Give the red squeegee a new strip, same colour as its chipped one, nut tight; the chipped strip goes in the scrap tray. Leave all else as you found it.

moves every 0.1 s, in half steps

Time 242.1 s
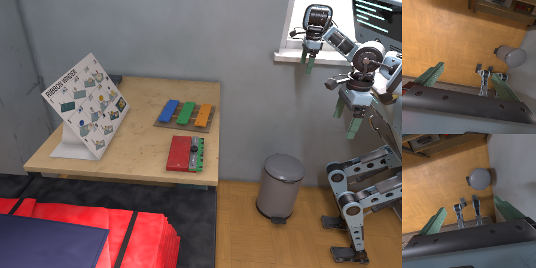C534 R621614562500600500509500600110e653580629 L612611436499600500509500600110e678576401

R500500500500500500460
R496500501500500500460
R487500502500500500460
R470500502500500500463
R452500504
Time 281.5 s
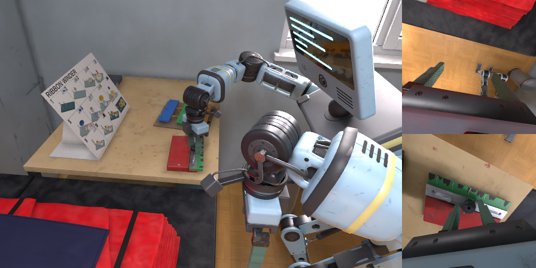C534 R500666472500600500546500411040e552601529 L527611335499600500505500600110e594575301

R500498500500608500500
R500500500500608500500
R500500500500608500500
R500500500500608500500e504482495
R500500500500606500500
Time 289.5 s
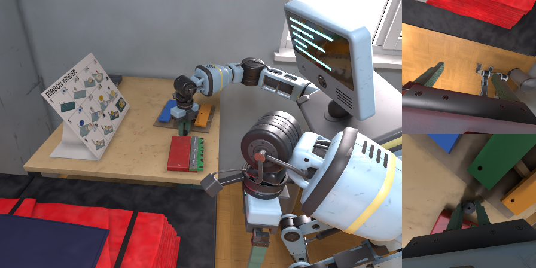C534 R489672508500600500572500569028e558612543 L527611335499600500505500600110e594576301

R500500500
hold
R500500500500500500514
hold
hold
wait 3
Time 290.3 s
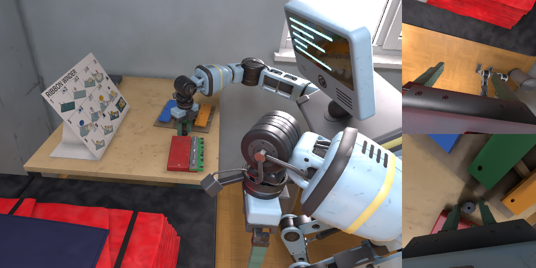C534 R489672508500600500572500569042e558612543 L527611335499600500505500600110e594576301

R500488500
R501472498500502500486
R507452492500514500500e504470499
R516440478500528500500
R528442457500546500500
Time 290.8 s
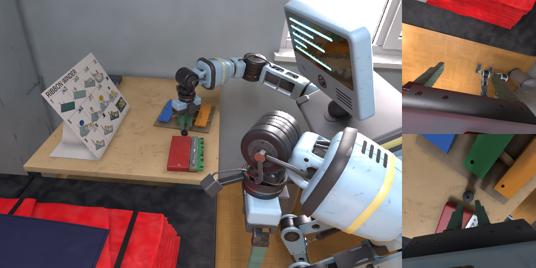C534 R491661504500600500582500558028e558607543 L527611335499600500505500600110e594576301

R535456436498560499500
R537476426498566499500
R534492429501564498500
R527504448501556498500
R517508470498544499500
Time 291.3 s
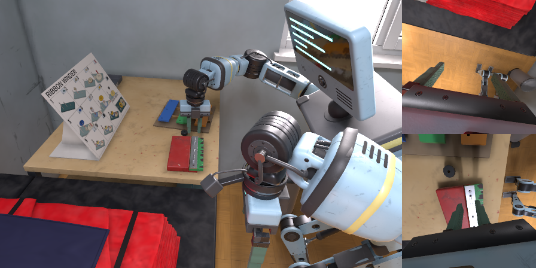C534 R500657488500600501600500506028e557603540 L527611335499600500505500600110e594576302

R509506486498524499500
R503502497500508500500
R500500500
hold
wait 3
R500510500e500500500
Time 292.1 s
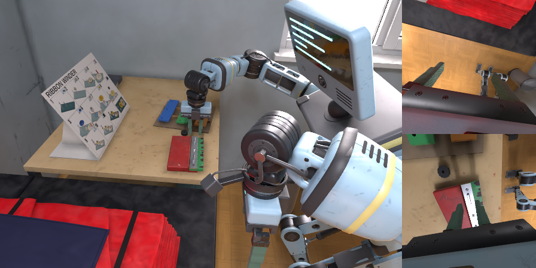C534 R500658487500600500600500499028e557603540 L527611335499600500505500600110e594576302

R500520500e500500500
R503532499
R503538499
R500534500
R497522501
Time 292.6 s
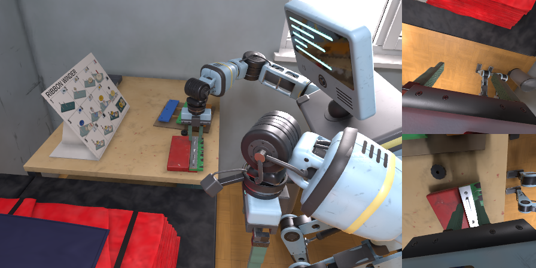C534 R501666487500600500600500500028e557605540 L527611335499600500505500600110e594575301

R500512500
hold
R500500500
R500500500498500499472
hold
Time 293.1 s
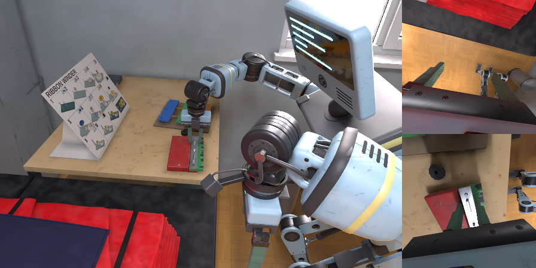C534 R501667487500600500600500500027e557606540 L527611335499600500505500600110e594575301

hold
hold
hold
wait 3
R500488500
R500476500
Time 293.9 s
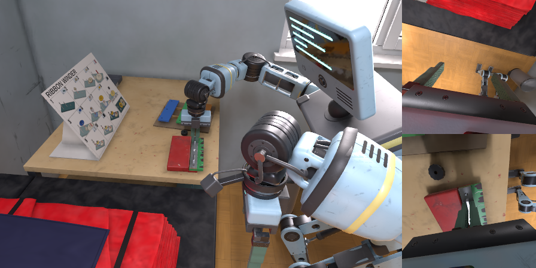C534 R501667487500600500600500499005e557606540 L527611335499600500505500600110e594575301

R496462499
R487456502
R452460510
R417470519
R406484530
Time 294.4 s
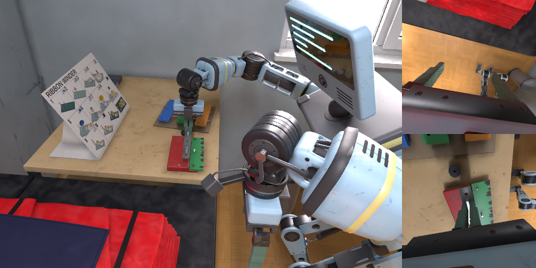C534 R491657489501600499600499499005e554603534 L527611335499600500505500600110e594575301

R411494541
R419510548
R428534553
R445556546
R469562527
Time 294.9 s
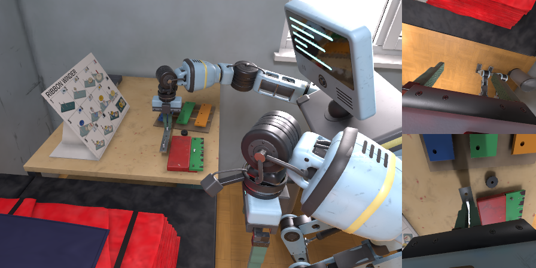C534 R471662501501600499600499499005e546610520 L527611335499600500505500600110e594575301

R490556509501500503500
R499540502
R502522501
R500508500
hold
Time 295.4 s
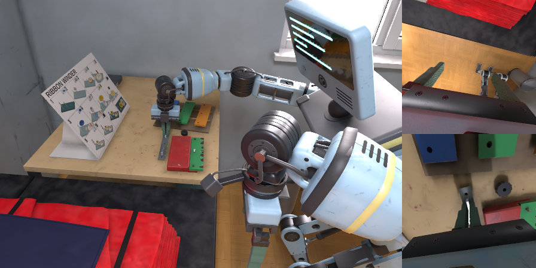C534 R470672502500600500600500499005e545614520 L527611335499600500505500600110e594575301

hold
R501500498500500500519
hold
R500500500
hold
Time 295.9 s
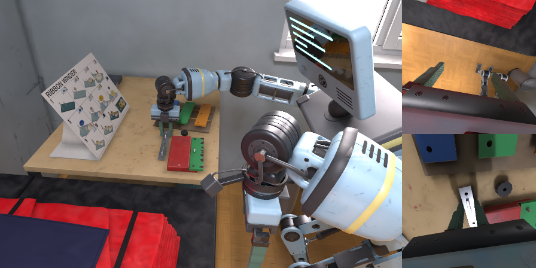C534 R470672502500600500600500499024e545614520 L527611335499600500505500600110e594575301

hold
hold
R500488500
R499476496497502501500
R488466479485506507500
R478464460471510517500
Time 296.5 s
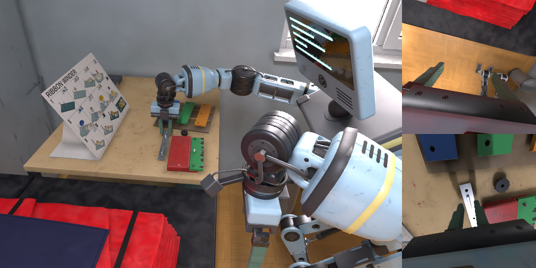C534 R469667500498600495600502497024e546613520 L527611335499600500505500600110e594575301

R470468442458516523500
R465472430448522526500e516508544
R466466428443524524500
R472454430441526522500
R479444433441526517500
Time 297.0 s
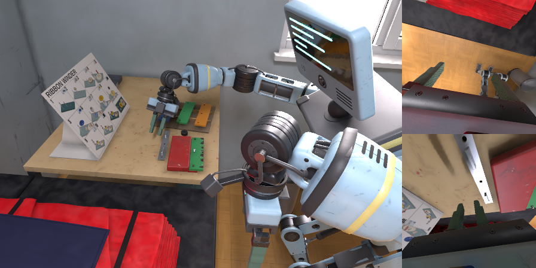C534 R461658483472585455595517473024e550615531 L527611335499600500505500600110e594576301

R485438435440528513500
R492432440438528508500
R499428442439526504500
R507426445439526499500
R512424447437526497500
